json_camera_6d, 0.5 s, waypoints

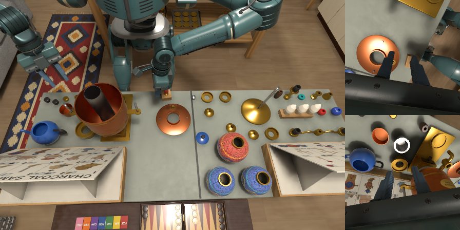R -413 -126 660, 14 63 76, 83 -50 26, 38. L -64 -101 740, -18 47 87, -18 -88 44, 34. Base. Camera 770, 2 -44 -90
{"right": {"position": [-0.413, -0.126, 0.660], "rotation": [-0.546, -0.594, 0.591, 0.825, -0.502, 0.258], "gripper": 0.038}, "left": {"position": [-0.064, -0.101, 0.740], "rotation": [-0.968, 0.074, -0.240, -0.177, -0.881, 0.440], "gripper": 0.034}, "base": [0.000, 0.000, 0.000]}

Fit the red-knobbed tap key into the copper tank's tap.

{"right": {"position": [-0.485, -0.125, 0.727], "rotation": [-0.939, -0.298, 0.173, 0.344, -0.844, 0.412], "gripper": 0.038}, "left": {"position": [-0.031, -0.124, 0.814], "rotation": [-0.946, -0.301, 0.120, 0.323, -0.844, 0.429], "gripper": 0.034}, "base": [0.000, 0.000, 0.000]}
